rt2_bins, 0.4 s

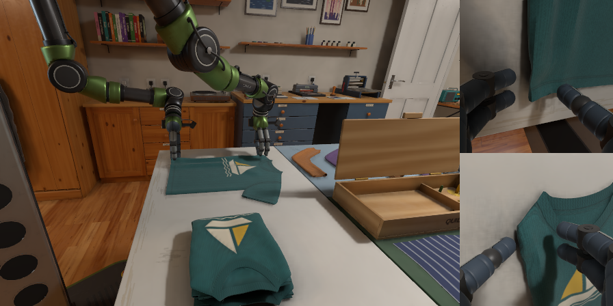R 634 -195 33, -19 -30 -93, -51 -78 36, 39, tips 0 -29 146, 12 27 147, -12 27 146. L 352 -14 33, -19 -30 -93, -50 -79 36, 39, tips 0 29 146, 12 -27 147, -12 -28 147. Base. Camera -39 -719 362, 64 67 -37, 73 -68 3

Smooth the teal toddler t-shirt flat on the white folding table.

0 128 128 139 138 121 128 165 128 127 128 128 129 128 128 129 128 128 129 139 138 122 128 164 128 129 128 128 127 128 128 127 128 128 128 128
